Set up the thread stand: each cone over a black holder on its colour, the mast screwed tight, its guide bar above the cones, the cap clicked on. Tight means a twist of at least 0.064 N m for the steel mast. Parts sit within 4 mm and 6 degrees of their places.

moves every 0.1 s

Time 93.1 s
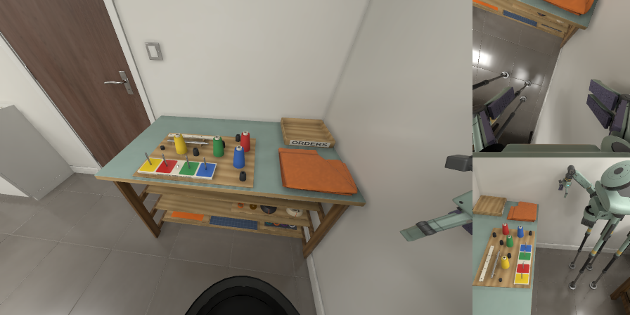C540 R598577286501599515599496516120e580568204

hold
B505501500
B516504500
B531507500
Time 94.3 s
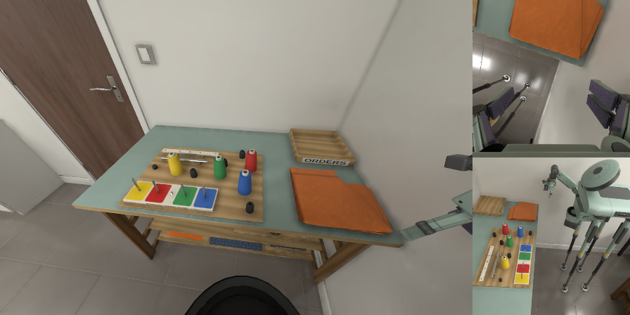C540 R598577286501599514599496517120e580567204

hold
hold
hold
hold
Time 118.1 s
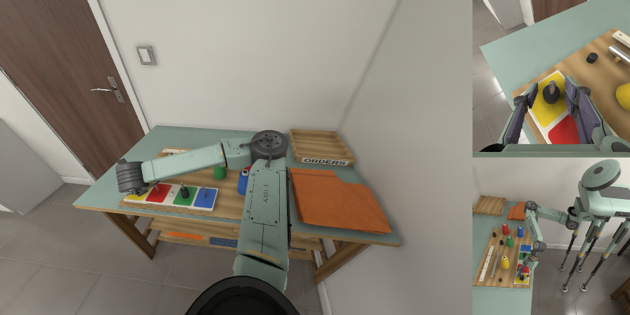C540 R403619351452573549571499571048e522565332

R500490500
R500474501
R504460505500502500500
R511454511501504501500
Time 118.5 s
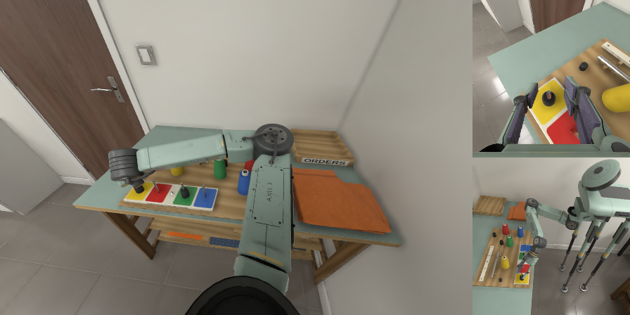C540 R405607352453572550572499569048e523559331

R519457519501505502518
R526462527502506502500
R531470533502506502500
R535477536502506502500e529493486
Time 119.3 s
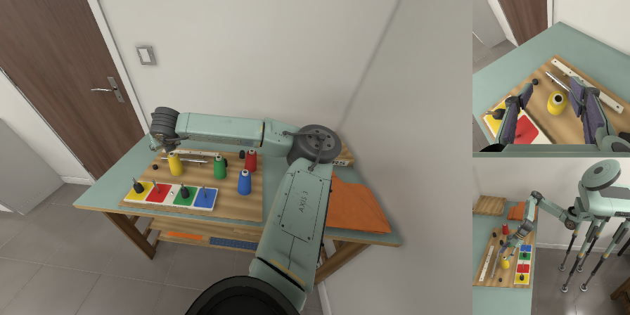C540 R431591379458568560582500557066e544555321

R511514511
R504508504
hold
hold
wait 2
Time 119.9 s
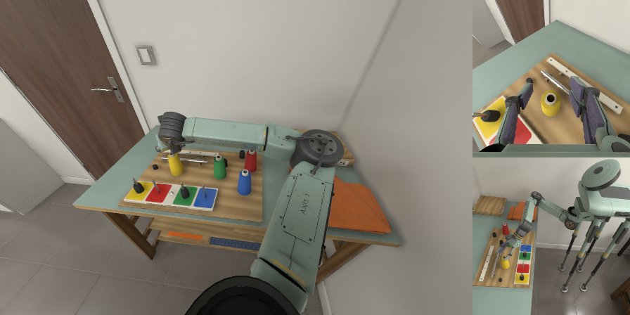C540 R433594380458568560582500557066e546558321

R499512499
R499525499
R499531500
R500529500
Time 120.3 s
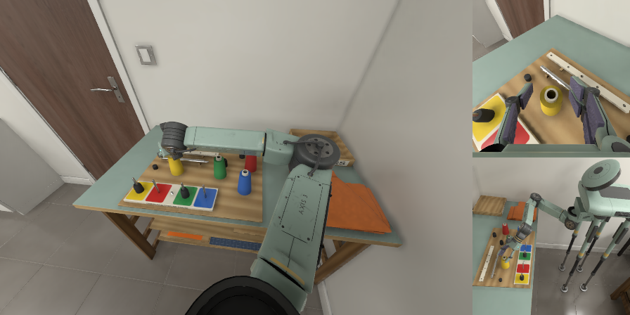C540 R433602380458568560582500557066e546562322

R500528499
R500523500
R500515500
hold
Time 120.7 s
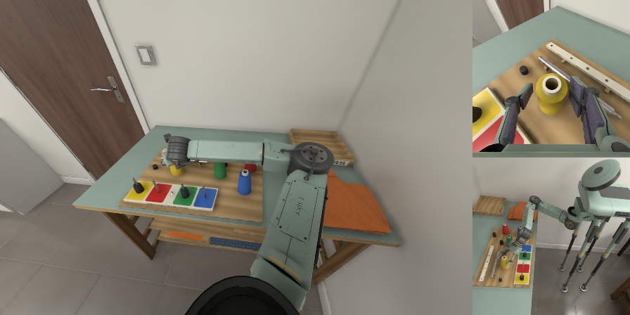C540 R433612380458568561582500557066e546568323

hold
R500500500499500499476
hold
R500500500500500500500
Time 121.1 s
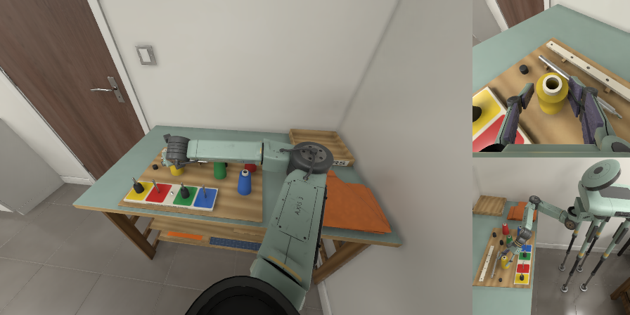C540 R432612380459569560582500557059e546568323

hold
hold
hold
hold
hold
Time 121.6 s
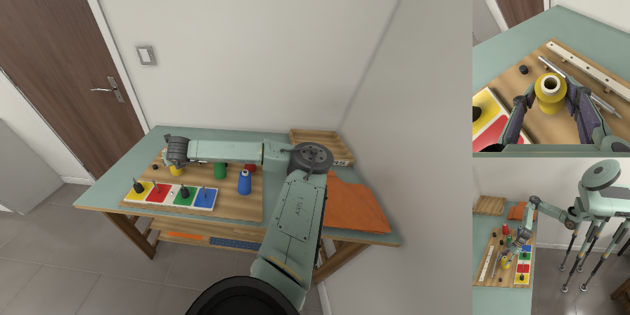C540 R433612380459568560582500557049e546568323

R495488495500498500490
R488476488500496500500
R482469481500493500500
R477469476500490500500e491479500
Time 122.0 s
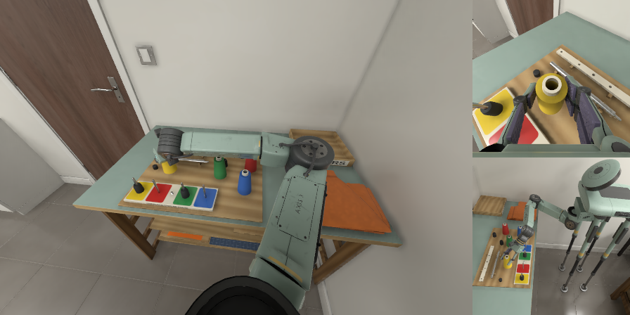C540 R427602374454569557578500563049e544564323

R473470474500489500500e490480501
R472471473500488500500e487486503
R472472472500488500500
R471475471500488500500
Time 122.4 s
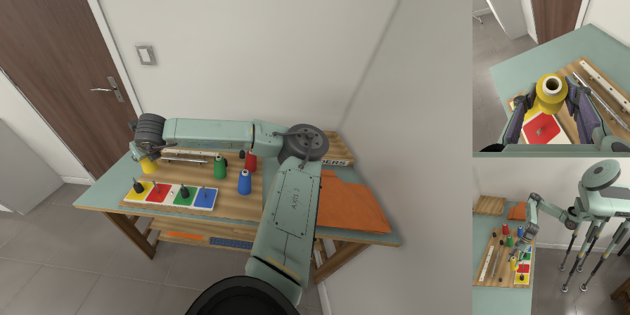C540 R415590362445569548566499576048e539556324

R471480470500490500500
R471485471500492500500
R479496478
R488507487
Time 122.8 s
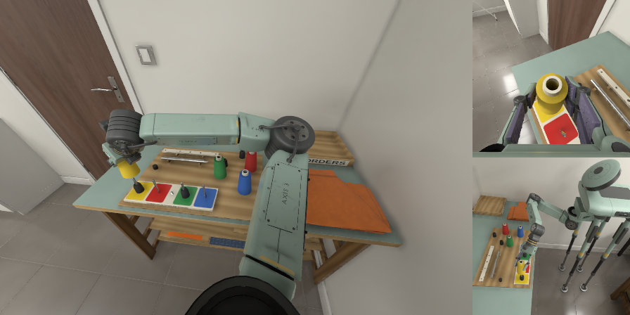C540 R404586352441569543558499581048e530552327

R495508495500499501500
R498504499
hold
hold
hold
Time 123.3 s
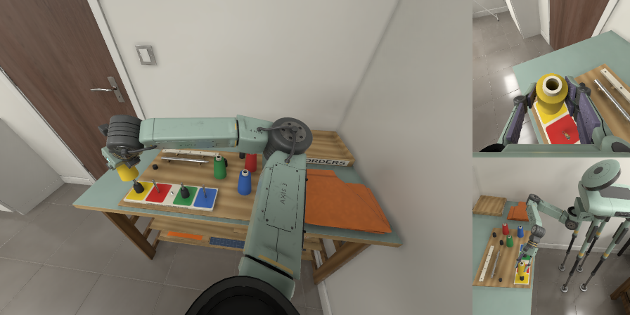C540 R403588351440568542558500582048e530554327

R501503501500500499500
R500507501501500498500
R500518500
R500529499
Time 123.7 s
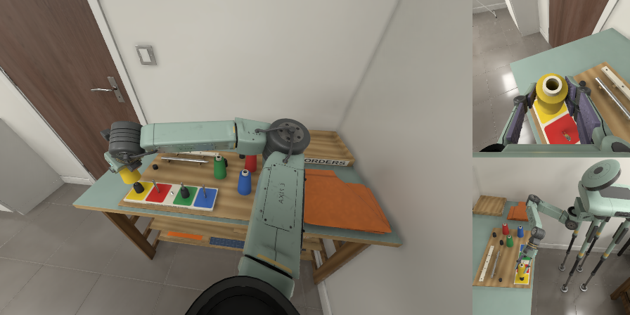C540 R403593351442569543558498582048e529554328

R500537500
R500538500
R500529499
R501518499
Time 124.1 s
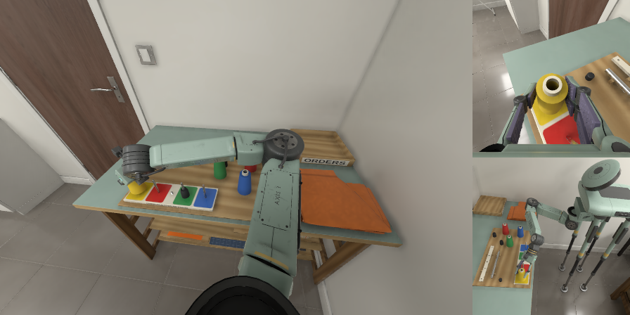C540 R403607351442569543558498582048e529562330

R501508499
R500502500
hold
hold
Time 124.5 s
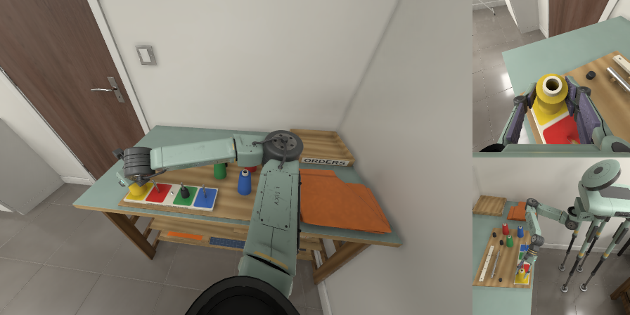C540 R403608351442569543557498582048e529563330

R500502500500500500518
hold
hold
hold
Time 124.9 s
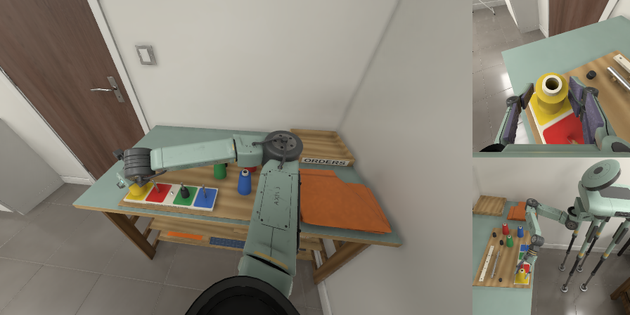C540 R403609351442569543557498582066e529564330

hold
hold
R500496501
R500481501
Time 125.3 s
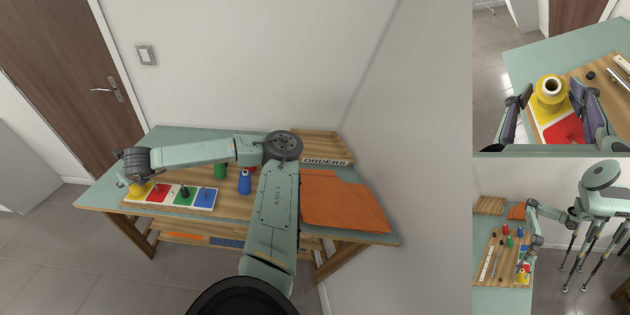C540 R403607351442569543557498582066e529563330

R502465501500501500500e502477494
R510457502
R520457506500502500500
R534467511500505500500
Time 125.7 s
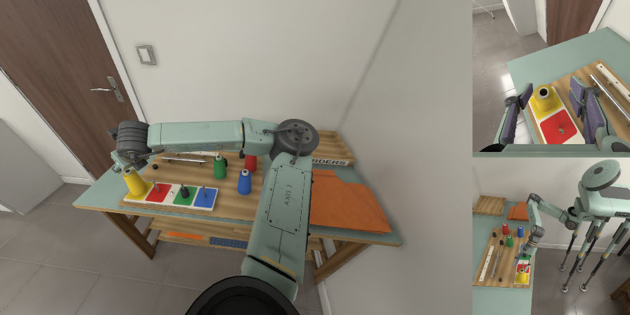C540 R409589353443569545560498580066e533554326

R546480514500507500500
R551489515499508501500
R552493516499508501500
R553497517500508500500
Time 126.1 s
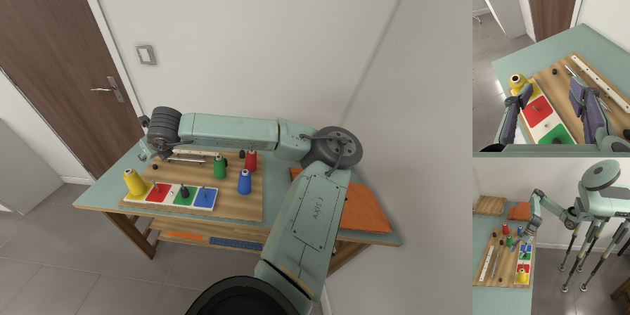C540 R432584359448568551569499573066e550553317

R553499517500509500500
R554500516500509500500
R554501516500509500500
R554502517500509500500
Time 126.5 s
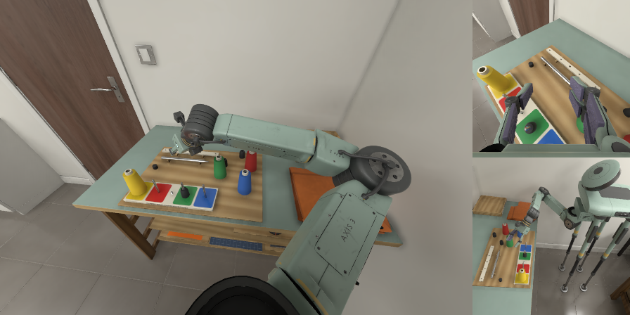C540 R455585366455568557578499563066e566557304

R552504516499509500500
R553504516499509500500
R553505516500509500500
R552505516500508500500
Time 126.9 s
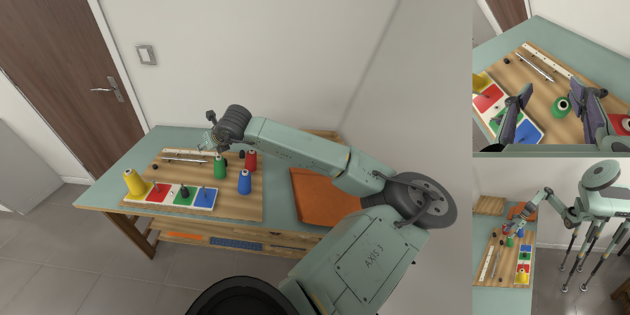C540 R478586373462568562585500552066e577563292

R553506516500508500500
R554507516500508500500
R552508515500507500500
R553509516500505500500
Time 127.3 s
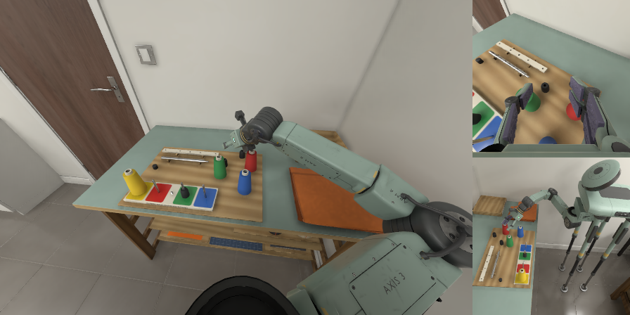C540 R501590379468568566590500543066e584569280

R550510515500503500500
R540509512
R528508508
R516505505
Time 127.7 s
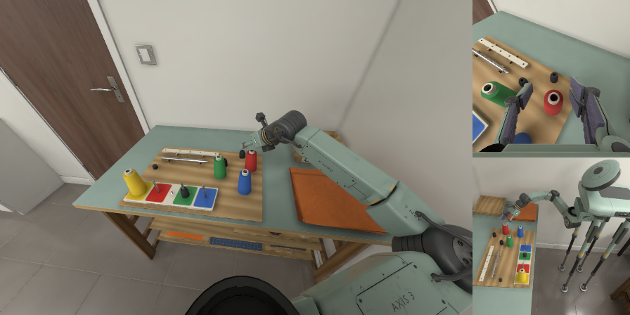C540 R517593384469568566591501542066e587575273

R505502502
hold
hold
hold
R500512501
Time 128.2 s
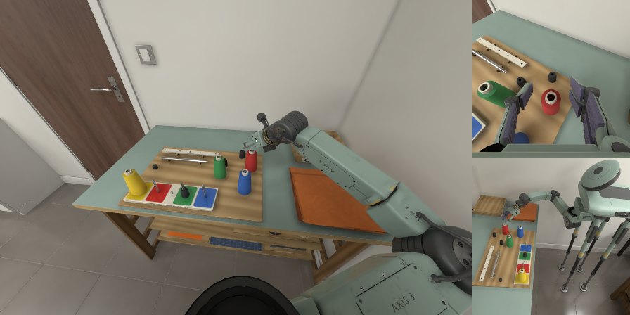C540 R518593384469568566591500541066e587575272

R500524501500500499500
R500529501
R500529501
R500528500
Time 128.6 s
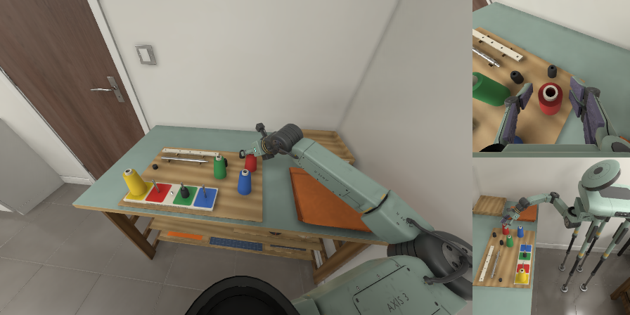C540 R518605385470568566591499542066e587581272

R500525500
R500515500
hold
hold
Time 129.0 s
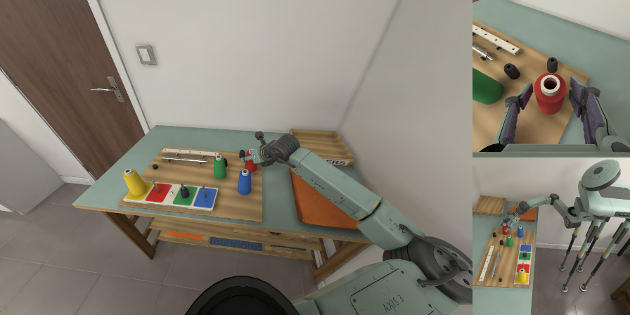C540 R518612385470568567591500541066e587585271

R500500500500500500476
hold
hold
hold
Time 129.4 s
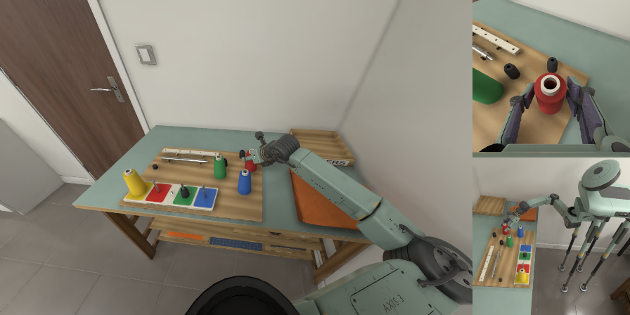C540 R518612385470568567591500541052e587585271

hold
hold
hold
R500500500500500500491
hold
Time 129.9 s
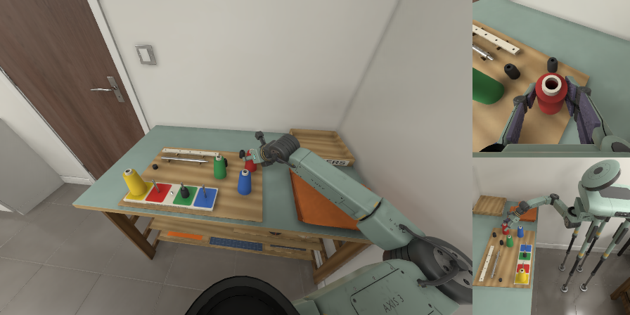C540 R518612385470568567591500542048e587585271

hold
hold
hold
R500483500
R500465500
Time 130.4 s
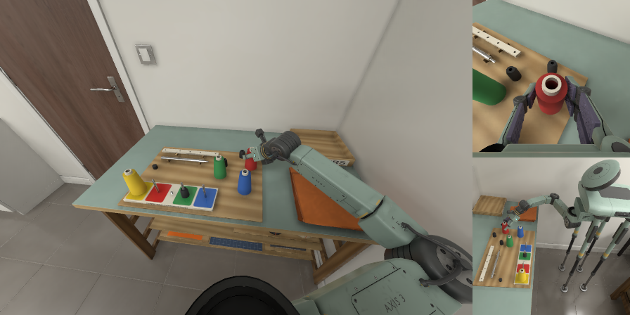C540 R518607385470568567591500541048e587584271

R500453500
R498449499
R488453495500499500500
R475458491500497500500
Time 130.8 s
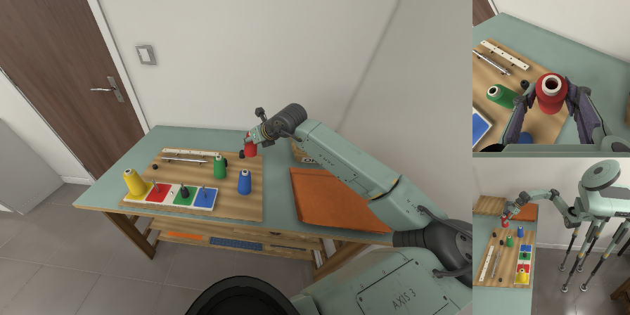C540 R514586383469569566591500542048e586572274

R463468486500495500500
R456477483500494500500
R453486482500494500500
R452491481500494500500
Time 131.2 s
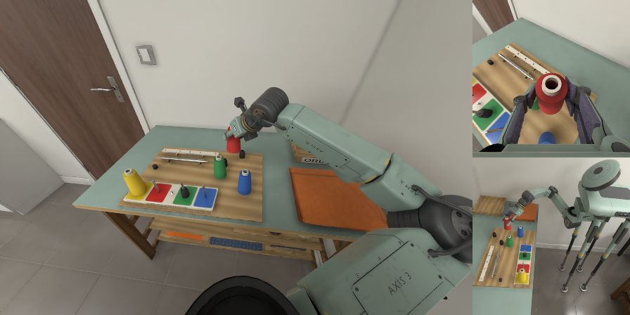C540 R495578376464569563587499550048e583563280

R450493481500493501500
R450495481500493501500
R450498480500494500500
R451499480500494500500
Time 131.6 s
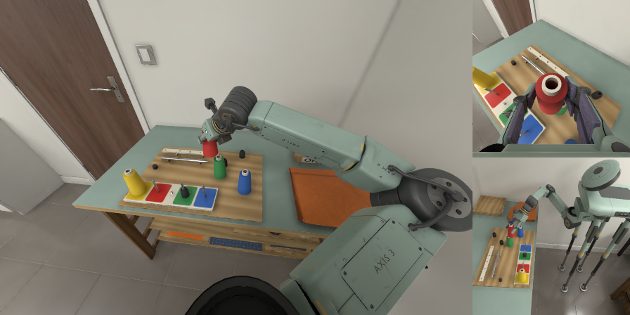C540 R473576368459569560582499558048e577557289

R451500480500493500500
R451502481500493500500
R451504481500494500500
R450505480500494501500
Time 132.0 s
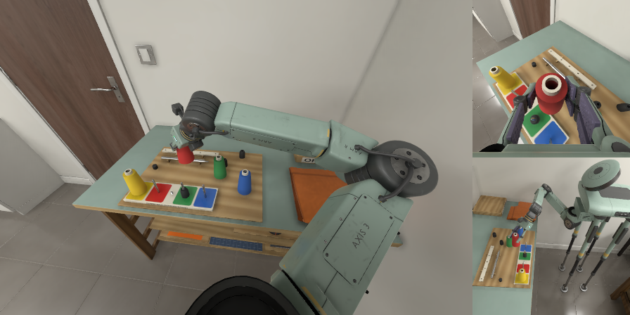C540 R452577360453569555576499565048e567551300

R451506480500494501500
R452508481500495500500
R452513481500496500500e464503533
R456515482e464508532
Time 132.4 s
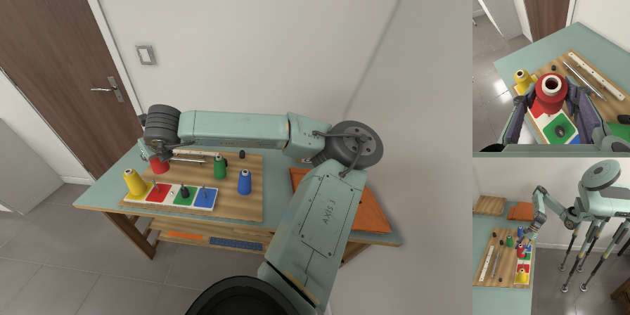C540 R431582352449569552571500570048e553548312

R468518487e471505522
R481517492
R491510496
R498504499
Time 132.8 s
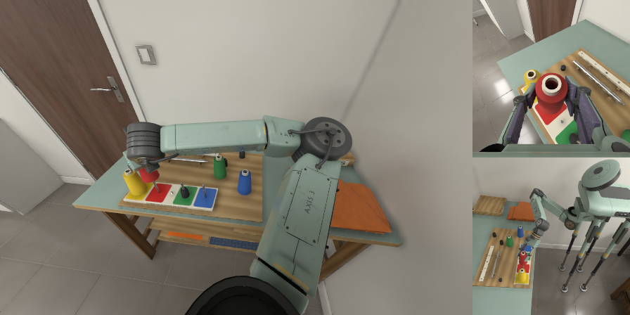C540 R423588349449569552571500570048e544549319

hold
hold
hold
R500502500501500501500
R499507500
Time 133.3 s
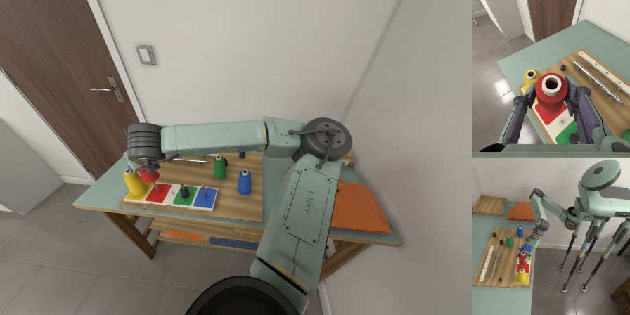C540 R423588349449568552571500570048e545550319

R500518500501500501500
R500529500
R500537499
R500538499
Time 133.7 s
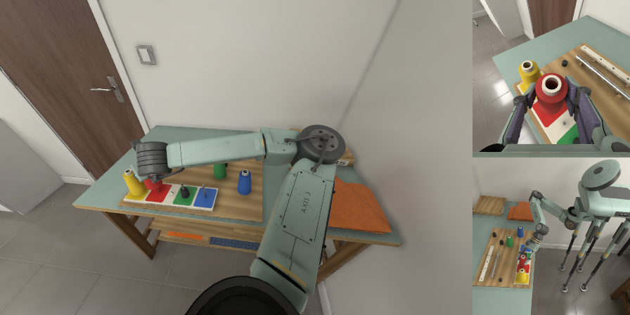C540 R423599349448567553571500570048e545556321

R500530499
R500518500
R500507500
hold
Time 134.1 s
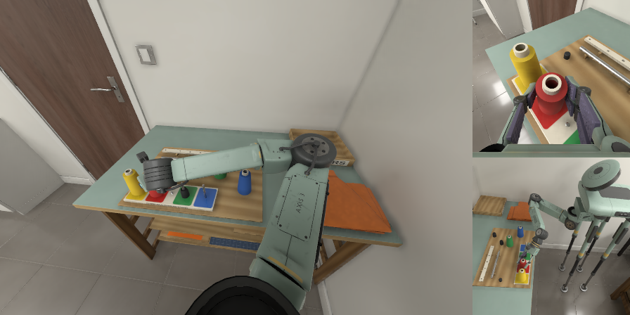C540 R423608349448567553571499570048e544561323

hold
R501487500
R501471500e501481494
R500459500e501474492
